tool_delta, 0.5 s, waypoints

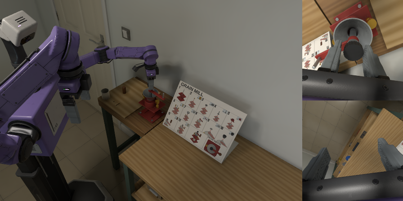R -217 483 526, 0 100 0, 7 0 100, 94. L -8 837 1105, 0 100 1, -13 0 99, 42. Base. Camera 1085, 0 66 75, 100 1 0

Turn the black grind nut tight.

R499500501500500500500 L501501502501500472500 B500500500
